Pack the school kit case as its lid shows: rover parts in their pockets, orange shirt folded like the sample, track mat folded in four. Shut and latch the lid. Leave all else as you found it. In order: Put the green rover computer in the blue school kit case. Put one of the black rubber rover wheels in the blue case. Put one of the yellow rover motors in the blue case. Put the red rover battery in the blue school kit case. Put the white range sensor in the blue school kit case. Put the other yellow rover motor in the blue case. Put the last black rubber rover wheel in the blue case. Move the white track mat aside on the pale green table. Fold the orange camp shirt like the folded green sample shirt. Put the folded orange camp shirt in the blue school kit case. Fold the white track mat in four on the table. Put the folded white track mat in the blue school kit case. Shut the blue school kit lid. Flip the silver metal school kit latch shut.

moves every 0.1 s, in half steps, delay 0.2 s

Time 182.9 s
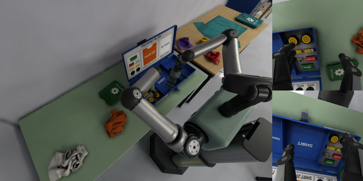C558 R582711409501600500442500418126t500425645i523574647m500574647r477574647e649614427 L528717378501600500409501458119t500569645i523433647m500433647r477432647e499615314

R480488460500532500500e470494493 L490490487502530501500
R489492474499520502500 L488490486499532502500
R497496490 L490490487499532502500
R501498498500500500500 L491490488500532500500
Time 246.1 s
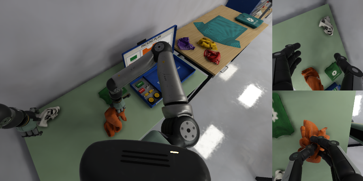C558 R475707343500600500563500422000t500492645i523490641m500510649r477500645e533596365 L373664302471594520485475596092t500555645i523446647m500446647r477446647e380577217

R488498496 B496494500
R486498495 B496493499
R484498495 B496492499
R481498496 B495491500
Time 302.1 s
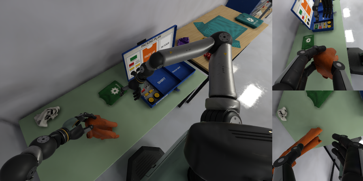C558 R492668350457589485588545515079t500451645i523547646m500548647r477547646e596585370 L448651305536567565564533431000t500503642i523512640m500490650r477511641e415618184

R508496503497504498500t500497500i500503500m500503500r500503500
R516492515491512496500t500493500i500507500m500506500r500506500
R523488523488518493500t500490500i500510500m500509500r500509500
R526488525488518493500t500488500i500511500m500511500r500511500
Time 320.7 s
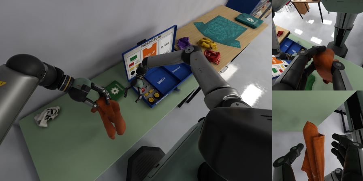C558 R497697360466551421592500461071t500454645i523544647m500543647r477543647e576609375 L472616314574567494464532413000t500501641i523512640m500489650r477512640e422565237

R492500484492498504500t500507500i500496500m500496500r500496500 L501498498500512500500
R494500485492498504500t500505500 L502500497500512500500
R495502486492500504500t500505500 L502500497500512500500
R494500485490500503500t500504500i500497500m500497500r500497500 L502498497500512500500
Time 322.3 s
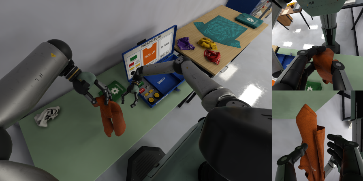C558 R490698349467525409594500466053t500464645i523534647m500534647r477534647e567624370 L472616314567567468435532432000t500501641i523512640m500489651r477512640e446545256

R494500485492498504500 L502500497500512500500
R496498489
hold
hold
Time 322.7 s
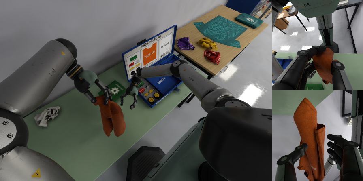C558 R489699346468518407595500468053t500464645i523534647m500534647r477534647e565628368 L472616314564567461429532438000t500500641i523512640m500489651r477512640e452543259

R501498496
hold
hold
hold
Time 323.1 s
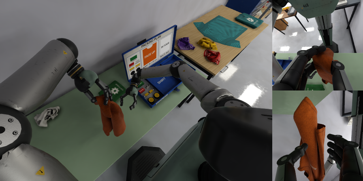C558 R489698346468518407595500468053t500464645i523534647m500534647r477534647e565628368 L472616314564567462429532438000t500500641i523512640m500489651r477512640e451543259

R501498496
hold
hold
R500498497
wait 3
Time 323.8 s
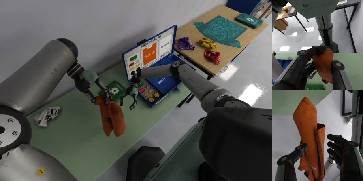C558 R488698346468518407595500468053t500464645i523534647m500534647r477534647e565628368 L472616314564567462429532438000t500500641i523512640m500489651r477512640e451543259

hold
hold
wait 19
R498500486t500503500i500496500m500497500r500497500
R495500476t500505500i500494500m500495500r500495500
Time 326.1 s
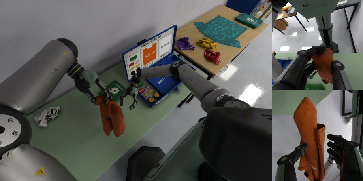C558 R488698346468518407595500468053t500464645i523534647m500534647r477534647e565628368 L472616314564567462429532438000t500500641i523512640m500489651r477512640e451543259

R494502475t500505500m500495500r500495500
R494502475t500505500i500496500m500495500r500495500
R494502475t500502500m500499500r500498500
R494500475t500509498i500494499m500495499r500495499
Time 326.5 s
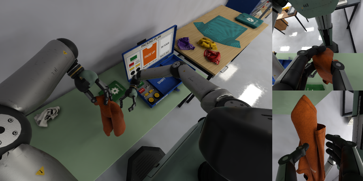C558 R487699341468518407595500468044t500468645i523529647m500529647r477529647e566628368 L472616314564567462429532438000t500500641i523512640m500489651r477512640e451543259

R494502475t500502500i500499500m500498500r500499500
R494502475t500506499i500497499m500496499r500496499
R494502475t500499501i500502500m500501500r500501500
R493502477
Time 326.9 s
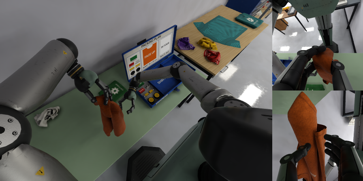C558 R485700336468518407595500468036t500473644i523525647m500526646r477526646e566629368 L472616314564567462429532438000t500500641i523512640m500489651r477512640e451543259

R494502475
R495502476
R496500485t500499500
hold
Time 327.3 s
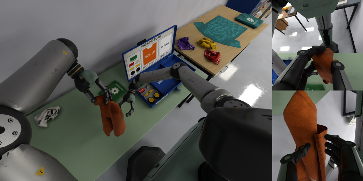C558 R484701332468518407595500468037t500472645i523527647m500527646r477527646e566631367 L472616314564567462429532438000t500500641i523512640m500489651r477512640e451543259

hold
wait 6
R498500489
R497500480
R497502475
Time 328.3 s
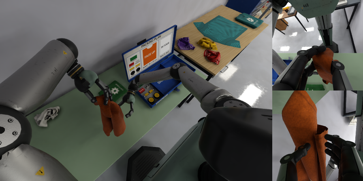C558 R483701331468518407595500468038t500471645i523527647m500527646r477527646e566631367 L472616314564567462429532438000t500500641i523512640m500489651r477512640e451543259

R497502478
R497502478
R497500478
R497502478
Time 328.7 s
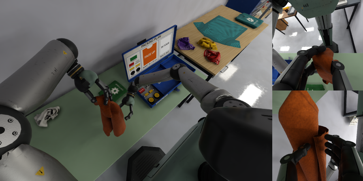C558 R482702326468518407595500468038t500471645i523527647m500527646r477527646e566632367 L472616314564567462429532438000t500500641i523512640m500489651r477512640e451543259

R497502480
R498500486
R500498493
hold
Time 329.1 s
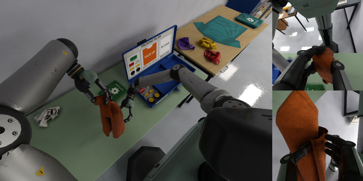C558 R482703323468518407595500468038t500471645i523527647m500527646r477527646e566633366 L472616314564567462429532438000t500500641i523512640m500489651r477512640e451543259

hold
hold
hold
hold
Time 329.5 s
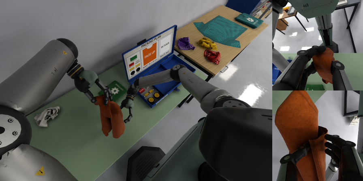C558 R482703323468518407595500468038t500471645i523527647m500527646r477527646e567633366 L472616314564567462429532438000t500500641i523512640m500489651r477512640e451543259

hold
hold
hold
hold
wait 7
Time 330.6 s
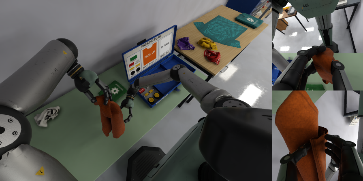C558 R482703323468518407595500468038t500471645i523527647m500527646r477527646e567633366 L472616314564567462429532438000t500500641i523512640m500489651r477512640e451543259

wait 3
Rt500504500i500497500m500497500r500497500
Rt500505500i500495500m500496500r500496500
Rt500505500m500496500r500496500
Rt500505500i500495500m500496500r500496500
Rt500505500i500495500m500496500r500496500
Rt500505500i500495500m500496500r500496500
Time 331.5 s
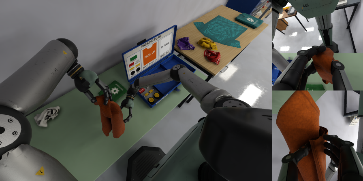C558 R482703323468518407595500468030t500476645i523523647m500523646r477523646e567633366 L472616314564567462429532438000t500500641i523512640m500489651r477512640e451543259

Rt500505500i500495500m500496500r500496500
Rt500505500i500495500m500496500r500496500
Rt500505500i500495500m500496500r500496500
Rt500505500i500495500m500496500r500496500
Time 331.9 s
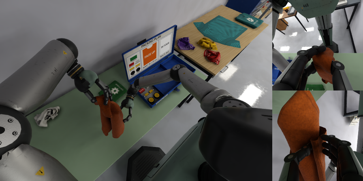C558 R482703323468518407595500468019t500482645i523516647m500518646r477518646e567633366 L472616314564567462429532438000t500500641i523512640m500489651r477512640e451543259

Rt500505500i500495500m500496500r500496500
Rt500505500i500495500m500496500r500496500
Rt500505500i500495500m500496500r500496500
Rt500505500i500495500m500496500r500496500
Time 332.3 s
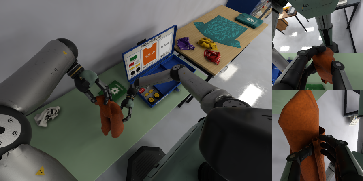C558 R482703323468518407595500468008t500488645i523510647m500514646r477513646e567633366 L472616314564567462429532438000t500500641i523512640m500489651r477512640e451543259

Rt500505500i500495500m500496500r500496500
Rt500505500i500495500m500496500r500495500
Rt500505500i500495500m500495500r500495500
Rt500506500i500495500m500494500r500495500
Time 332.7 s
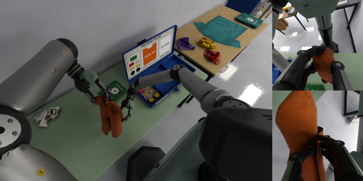C558 R482703323468518407595500468001t500492645i523505647m500511647r477509646e567633366 L472616314564567462429532438000t500500641i523512640m500489651r477512640e451543259

Rm500493499r500495500
Rt500502499m500497499r500495500
Rt500508496i500497499m500493497r500498499
Rt500518491i500493497m500487495r500494497
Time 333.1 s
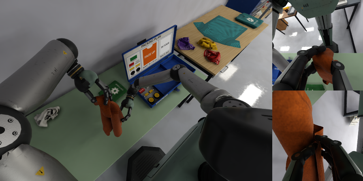C558 R482703323468518407595500468000t500493647i523500647m500511649r477503647e567633366 L472616314564567462429532438000t500500641i523512640m500489651r477512640e451543259

Rt500526485i500489494m500483493r500490495
Rt500528482i500489493m500481491r500490494
Rt500527483i500493496
Rm500478491r500496497
